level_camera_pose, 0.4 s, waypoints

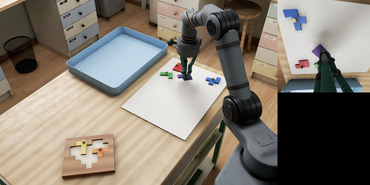R 185 887 1054, 0 100 0, 17 0 -99, 10. Camera 957, -3 68 73, 100 5 0
R546722513500600500517500401010

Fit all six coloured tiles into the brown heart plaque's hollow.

R531719500500600499553499415006
